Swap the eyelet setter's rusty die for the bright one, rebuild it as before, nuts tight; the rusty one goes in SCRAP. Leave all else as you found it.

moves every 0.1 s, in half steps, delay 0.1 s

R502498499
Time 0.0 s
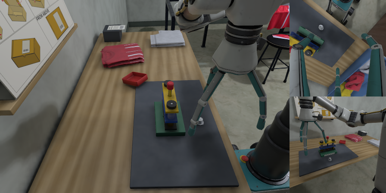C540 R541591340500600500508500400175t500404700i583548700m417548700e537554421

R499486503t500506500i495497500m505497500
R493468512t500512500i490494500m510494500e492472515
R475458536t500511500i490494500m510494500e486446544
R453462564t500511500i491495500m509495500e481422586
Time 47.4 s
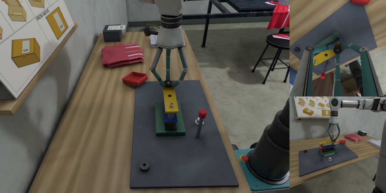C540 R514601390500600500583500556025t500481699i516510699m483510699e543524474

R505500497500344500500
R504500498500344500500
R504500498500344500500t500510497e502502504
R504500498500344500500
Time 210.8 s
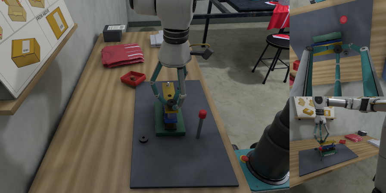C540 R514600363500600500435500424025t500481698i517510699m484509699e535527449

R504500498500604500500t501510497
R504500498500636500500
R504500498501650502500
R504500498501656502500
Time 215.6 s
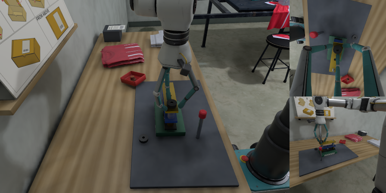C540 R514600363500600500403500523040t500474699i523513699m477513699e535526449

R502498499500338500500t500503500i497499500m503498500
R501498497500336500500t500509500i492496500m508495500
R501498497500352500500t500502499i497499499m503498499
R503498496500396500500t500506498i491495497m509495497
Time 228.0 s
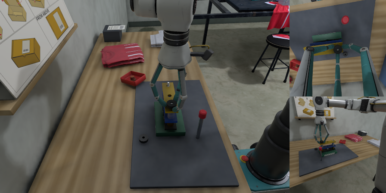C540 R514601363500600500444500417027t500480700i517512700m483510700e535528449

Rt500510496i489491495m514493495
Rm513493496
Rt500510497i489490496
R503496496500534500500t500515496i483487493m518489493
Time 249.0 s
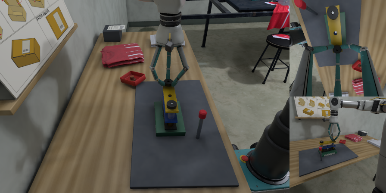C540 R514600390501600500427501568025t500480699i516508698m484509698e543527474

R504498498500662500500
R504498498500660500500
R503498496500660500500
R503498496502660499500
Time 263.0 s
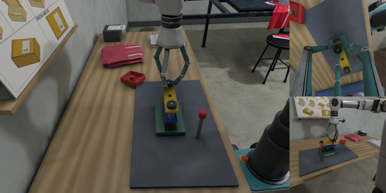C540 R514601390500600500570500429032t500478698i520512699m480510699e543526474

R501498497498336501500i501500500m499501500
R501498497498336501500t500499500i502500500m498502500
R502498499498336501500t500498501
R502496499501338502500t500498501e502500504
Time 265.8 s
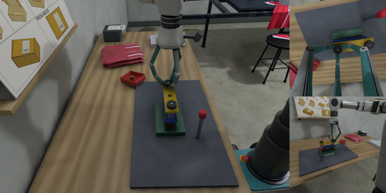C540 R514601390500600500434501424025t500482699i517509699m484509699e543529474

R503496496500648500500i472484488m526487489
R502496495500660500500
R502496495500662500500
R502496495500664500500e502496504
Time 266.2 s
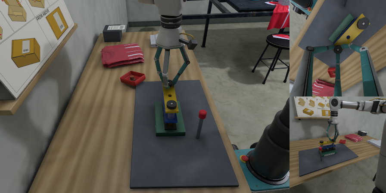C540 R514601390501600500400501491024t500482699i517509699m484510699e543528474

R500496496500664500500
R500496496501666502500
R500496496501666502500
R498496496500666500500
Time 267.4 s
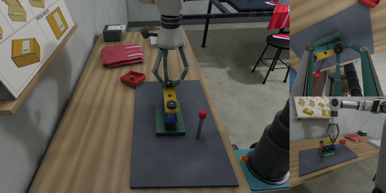C540 R514601390500600499585500552024t500483698i517509699m484510699e543527474

R502496499500664500500
R502496499502664499500t500517495i476486490m523489491
R502496499502664499500t500513496i480489492m519491493e501494502
R504496498502662499500i479489492
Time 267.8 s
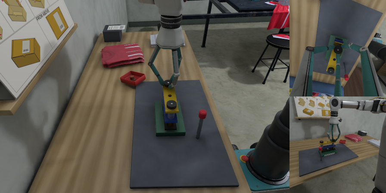C540 R514601390500600500594500467024t500482699i518509699m485510699e543526474

R504496498500662500500i478489492m518490494
R504496498501662502500
R504496498500664500500
R505496497500610500500t500507498i488494496m509495497
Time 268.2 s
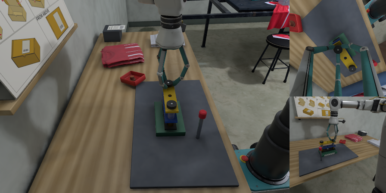C540 R514601390500600500534500406025t500482699i518509699m485510699e543526474

R505496496500516500500t500501500i500500501m500500499e502498504
R503496496500426500500t500499500i501501500m499501500
R503498496500370500500t500499500i502501500
R503498496500346500500t500499499m500502499
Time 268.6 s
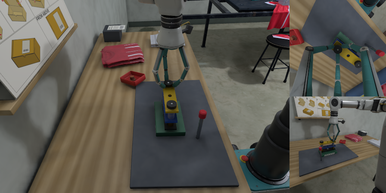C540 R514601390500600500524500403029t500480699i519510700m482511699e543525474

R502500499500340500500t500498500i502501500m498502500e503504505
R502498499501338502500t500497500i503502500m497502500
R502498499501338502500
R502498499501336502500t500498500m497501500
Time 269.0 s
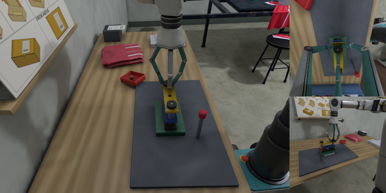C540 R514601390500600500590500456035t500476699i522512700m481513699e543526474

R502498499500336500500t500498500i500501500
R501496497500336500500
R503496496500338500500m499500501e502502504
R504498498500338500500
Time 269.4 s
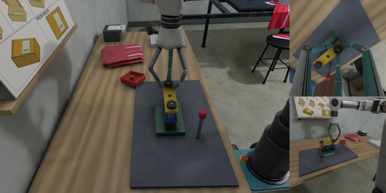C540 R514601390500600500591500542039t500474699i523513700m478514699e543527474

R504498498500338500500
R502498499500336500500
R502498499500336500500
R502498499500336500500e501502502
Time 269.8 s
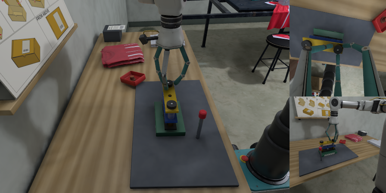C540 R514601390500600500524500597039t500474699i523513700m478514700e543527474

R501498497500338500500
R501498497500338500500
R503498496500338500500
R504498498500336500500
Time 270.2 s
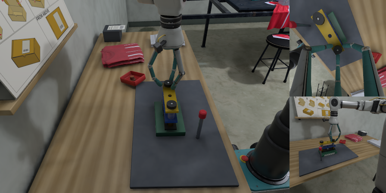C540 R514601390501600500440500580039t500474699i523513700m478514700e543527474

R504498498500336500500e501500502
R502498499500336500500
R502498499500338500500
R501498497500338500500t500505501i495497500m505496500
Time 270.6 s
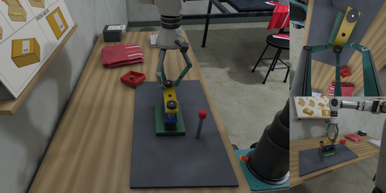C540 R514601390500600500400500503039t500474699i523513700m478514700e543528474

R502498499500338500500t500510501i491495500
R501496497500364500500t500505500i495498500m505497500
R502496499500410500500i499500500m505497500
Rt500510496i490494496m511494496
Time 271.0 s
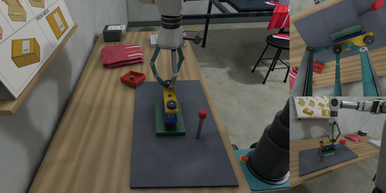C540 R514601390500600500430500429028t500479700i517510700m482510700e543528474

R502498499t500518494i480487492m519489492
Rt500518494i479487492m519489492
Ri480488492
R501496497500508500500
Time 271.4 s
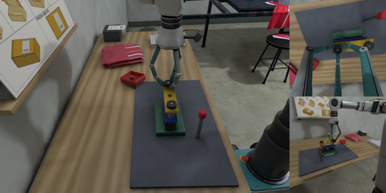C540 R514601390500600500439500421025t500481699i516509699m484509700e543529474

R501496497500550500500e501494502
R501496497500598500500
R501496497501636502500
R501498497500654500500
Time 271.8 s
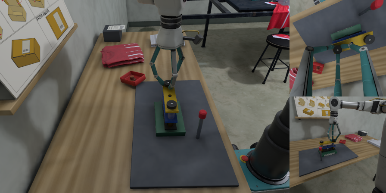C540 R514601390500600500418500442025t500481699i517508699m485510699e543528474

R501498497500660500500
R501498497500662500500t500519494i477489491m520486491e502498504
R501496497500662500500t500521493i474487489m523484489
R501496497500662500500t500523492i471486488m526482488
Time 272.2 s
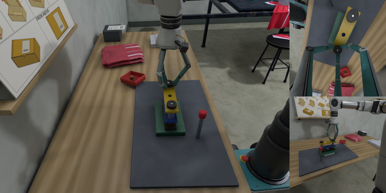C540 R514601390500600500403501525024t500481699i516508699m484510699e543528474

R501496497500662500500i472486488
R501496497500664500500
R503496496500664500500t500519494i477488491m523485490e503496505
R503496496500664500500t500521493i474486489m526483488
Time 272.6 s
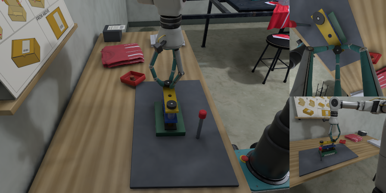C540 R514601390500600500458501591024t500481699i515509699m483509699e543528474

R503496496500664500500t500522493i473485488m527482487
R501498497500664500500
R501498497500662500500i473484488
R503496496500662500500e502496504
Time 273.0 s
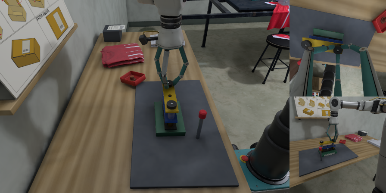C540 R514601390500600499545501589024t500482699i516509699m484510699e543527474

R503496496500662500500
R503496496500664500500
R503498496500664500500
R503498496500664500500i471485488m526480487
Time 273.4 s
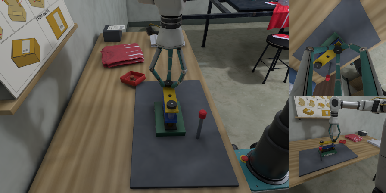C540 R514601390500600499598500522024t500482699i516509699m484510699e543527474

R503496496500664500500e502496504
R503496496500664500500
R501496497500662500500
R501496497500662500500i470487487
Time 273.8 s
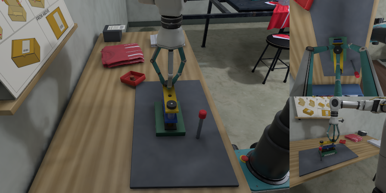C540 R514602390500600500578500438024t500482699i517508699m485510699e543526474

R501496497500664500500e501496502
R501496497500656500500
R501496497500614500500i469489487m524478487
R503496496500566500500i468491487m522477488
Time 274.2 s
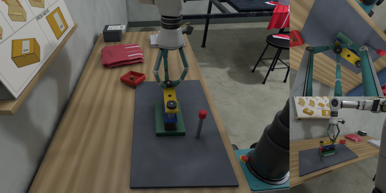C540 R514602390500600500503500400024t500482699i518506699m486511699e543526474

R504498498500494500500
Ri466493487m521476488
hold
hold
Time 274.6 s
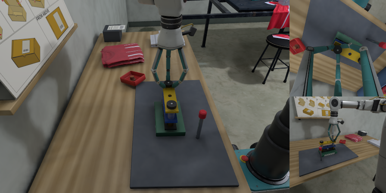C540 R514602390500600500497500400024t500482699i517508699m485510699e543526474

hold
Rt500518494i473490490m521482490
Rt500508498i488496497m509492497
Rt500499500i501500500m499500500
R501494497t500499500i501501500m499500500
R501474497t500499500i501501500m498500500
R506452493t500499500i501501500m498501500
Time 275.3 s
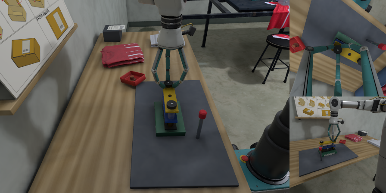C540 R514601390500600500499500400028t500480699i519509700m483511700e543526474

R523446465t500496500i503503500m496502500
R544454430t500497500i501502500m498501500
R565472399i501502500m499500500
R571486384m499500500
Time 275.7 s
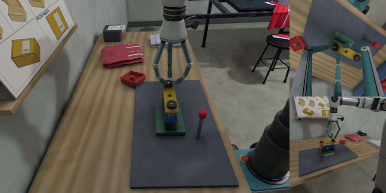C540 R517595386500600500499500400035t500476699i521512700m480512700e542523471

R566492396
R554496417
R542496434
R541498441e495448447
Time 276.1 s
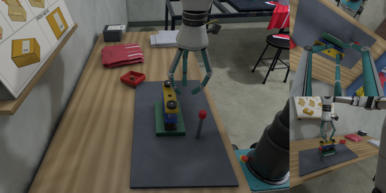C540 R527593370500600500499500400036t500476699i521512700m479512700e537521457

R542500438
R546502429e525330413
R544510430e534328404
R529516449e537350418
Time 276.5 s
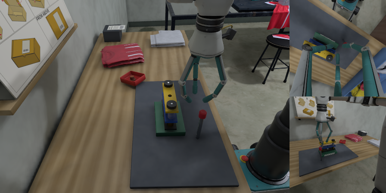C540 R533593360500600500499500400036t500476699i521512700m479512700e536512448

R516518473e525420450
R505516491
hold
hold
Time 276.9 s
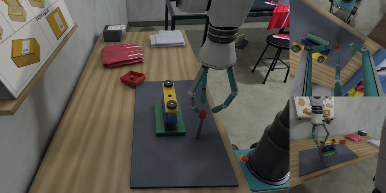C540 R537596353500600500499500400036t500476699i521512700m479512700e541493437

hold
hold
R498512501
R496524502
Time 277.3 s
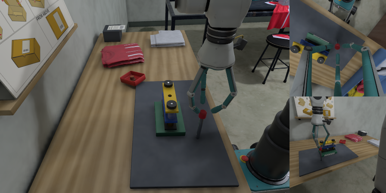C540 R537597354500600500499500400036t500476699i521512700m479512700e541493437

R497534504
R498534501t500502500i497498500m503498500
R500526500501500502500t500508500i492495500m508495500
R502516499t500501500i498499499m502499499
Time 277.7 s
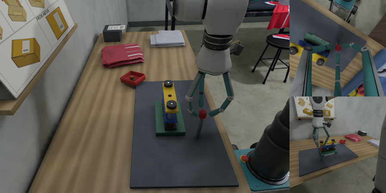C540 R536601354500600500499500400035t500477699i521512700m479512700e540495437

Rt500506499i493496498m507496498
R503504496t500510497i487493496m512493496
Rt500512497i485492496m514492496
Rt500499500i500500501m500500501
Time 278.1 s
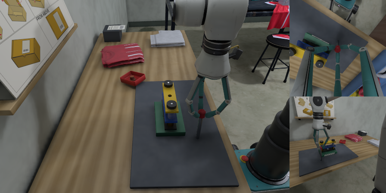C540 R536603354500600500499500400018t500484699i513507698m487508698e540496436

Rt500503499i496497498m505497498
R502500499t500508498i490494496m511494496
Rt500510497i488493495m512493495
hold
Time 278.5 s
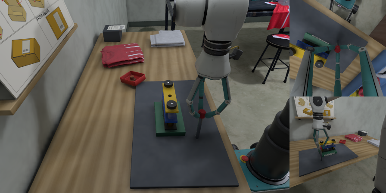C540 R536603354500600500499500400018t500484698i513507698m487507698e539496436

R502486499
R502464499t500508498
R500430500
R497398504
R490374511
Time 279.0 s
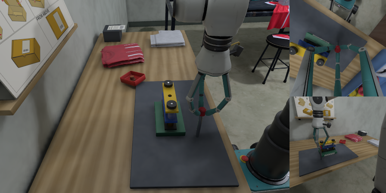C540 R536600354500600500499500400017t500484699i513507698m487507698e540494437

R481364520
R463374538
R443396558e525470563
R425428575e519488568
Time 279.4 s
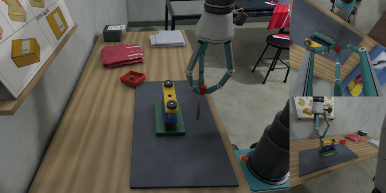C540 R533580357499600500499500400017t500484699i513507698m487507698e545486443

R413458588
R418480583
R433492569
R455500546
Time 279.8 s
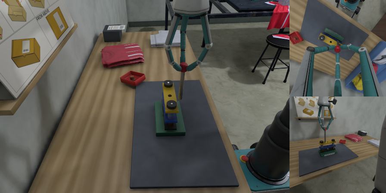C540 R520571370500600500499500400017t500484699i513507698m487507698e547485454

R478504524
hold
R500502500
hold
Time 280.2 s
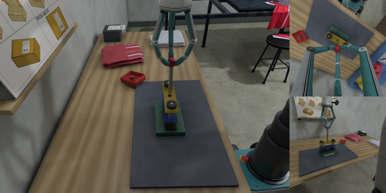C540 R514572376500600500499500400017t500484699i513507698m487507698e547487458

hold
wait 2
R504498500
R505500502
R504504503
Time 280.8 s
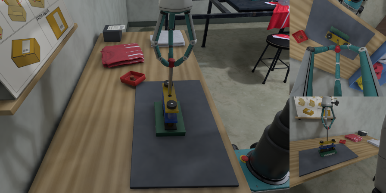C540 R514572376500600500499500400017t500484699i513507698m487507698e547487458

R503508501
R502510499
R503512496
R503512496
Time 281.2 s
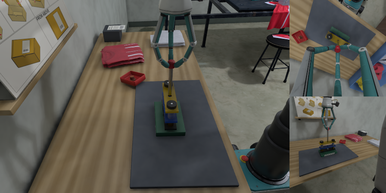C540 R514574377500600500499500400017t500484699i513507698m487507698e547488458

R504512498
R504512498
R504512498
R503512496
